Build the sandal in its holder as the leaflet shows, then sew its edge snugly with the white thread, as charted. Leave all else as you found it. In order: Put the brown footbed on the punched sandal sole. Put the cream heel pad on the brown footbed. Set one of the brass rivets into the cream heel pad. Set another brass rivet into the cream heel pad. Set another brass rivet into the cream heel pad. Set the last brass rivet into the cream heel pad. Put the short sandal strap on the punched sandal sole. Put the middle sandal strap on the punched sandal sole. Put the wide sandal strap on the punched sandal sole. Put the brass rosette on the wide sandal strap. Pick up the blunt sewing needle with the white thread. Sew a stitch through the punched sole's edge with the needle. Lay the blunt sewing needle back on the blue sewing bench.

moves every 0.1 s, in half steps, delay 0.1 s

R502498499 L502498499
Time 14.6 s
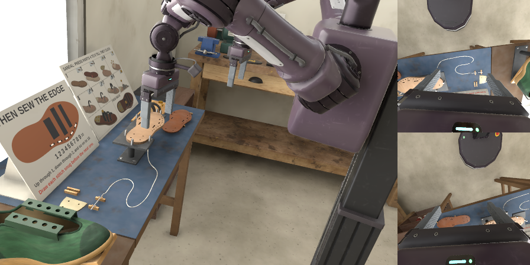C526 R548591545500600500459500409110e615497571 L488596455500600500459500409110e510507386

R502494499 L502494499
R502482499e496482500 L502482499e497484503
R504466498e496464500 L504466498e497466503
R504452498e496456500 L504452498e499456503
R504446498e498454496 L503446497e502454504
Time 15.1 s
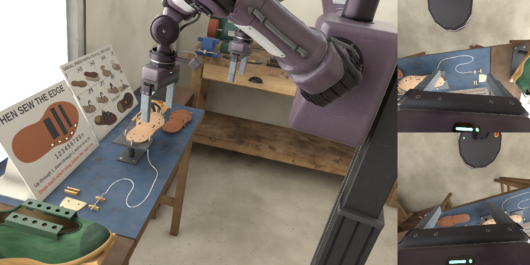C526 R548585545500600500459500409110e615493571 L488590455500600500459500409110e510504386

R501452497e497456497 L502452499e500458504
R501460497e493460499 L502460499e498462505
R502464499e494462501 L502464499e498462505
R500460500e496460500 L502460499e497462503
R502464499e494460501 L502464499e497464503
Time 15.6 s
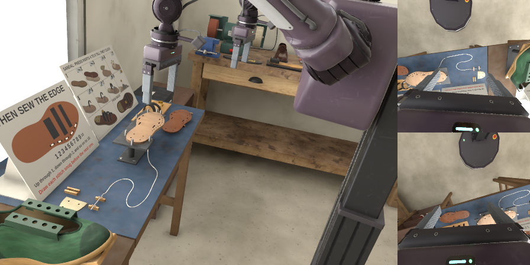C526 R548573545500600500459500409110e615481571 L488578455500600500459500409110e510492386

R504476498e490468502 L504476498e495470504
L504492498
hold
hold
hold
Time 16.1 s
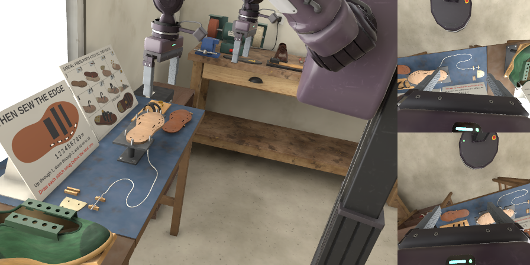C526 R548569545500600500459500409110e614475571 L488574455500600500459500409110e509486386

hold
B502499501
B508494506
B517486513
B526478519
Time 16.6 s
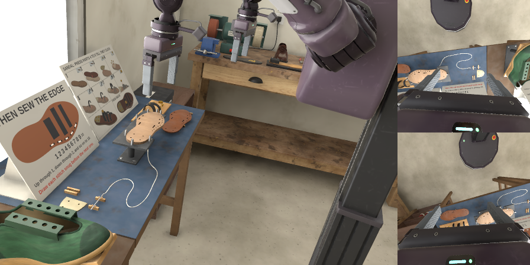C526 R546569546500600500460500408110e613475573 L487574455500600500460500408110e509486387

B534473525
L498500510 B540469529
B545466531
B546465532
B544466532
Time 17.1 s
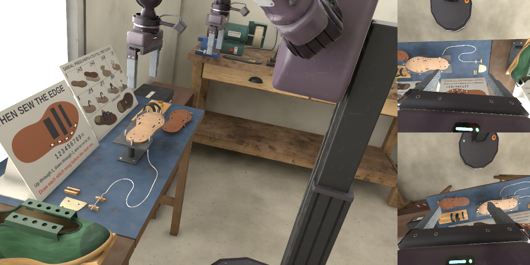C526 R523569563500600500470500405110e589475594 L473574467500600500470500405110e504486399

B541468531
B536472527
B529477521
B520484515
B511491509
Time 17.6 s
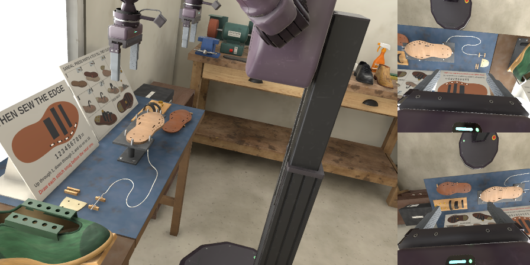C526 R500570576500600500480500402110e562475614 L460574475500600500480500402110e498486411

hold
hold
hold
hold
hold
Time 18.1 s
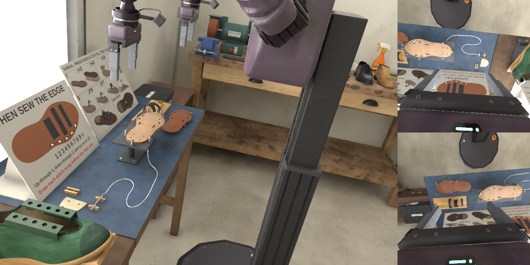C526 R499569575500600500481500402110e558475617 L461574474500600500481500402110e497486412

hold
hold
hold
hold
hold
